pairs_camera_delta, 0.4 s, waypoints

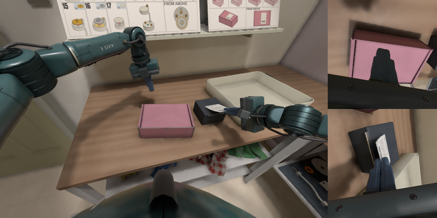R 259 6 490, -32 -10 94, -14 -98 -15, 0. L -57 -95 553, 21 71 67, 98 -17 -13, 0. Base. Head 0 43. Camera 469, 0 -73 -68

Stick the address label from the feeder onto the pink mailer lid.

R: position x=+12 y=-35 z=-73 rotation rx=-0.1 ry=-0.3 rz=+0.2 | L: position x=+0 y=+0 z=+0 rotation rx=-0.1 ry=+0.0 rz=+0.1 grip=+4 | base forward=+0 left=+0 turn_left=+0.0
